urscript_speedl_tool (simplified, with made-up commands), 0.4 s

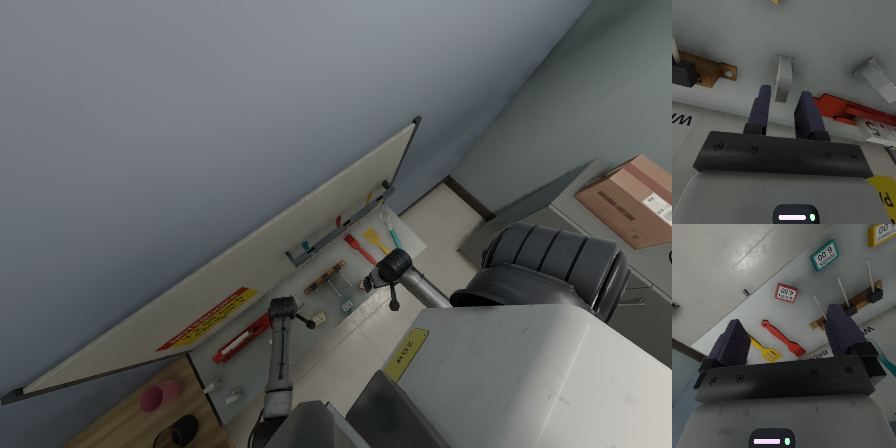R 159 827 93, -9 97 -20, -96 -14 -24, 94. L -172 954 7, 0 100 0, -66 -1 -75, 32. Base. Camera 1036, 0 93 36, 100 0 0

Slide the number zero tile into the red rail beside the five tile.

right: speedl(in_tool([0.000, 0.000, 0.000, 0.00, 0.00, 0.00]), a=5)
right: rq_move(0)
left: speedl(in_tool([0.001, -0.004, -0.001, 0.00, 0.01, 0.03]), a=5)
left: rq_move(168)
set_base([0.000, 0.000, 0.000])
